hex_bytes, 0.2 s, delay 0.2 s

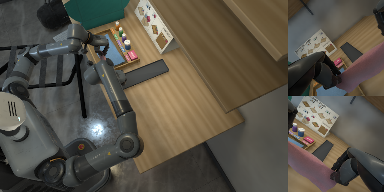R -116 1015 562, -3 100 6, 91 0 42, 2, tips 17 30 124, 24 49 124, 6 48 124, -14 43 56. L -205 1014 750, 1 100 -1, -90 0 -43, 0, tips 17 -31 124, 24 -48 124, 6 -47 124, -14 -42 57. Base. Camera 1207, 2 90 43, 100 -2 0

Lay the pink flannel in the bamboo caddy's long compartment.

A5A7EE83C7EC8A4807FFF8008008008008008008008008008008008005A28217FF800800800FEC800800800800800800800800800800800800800800800
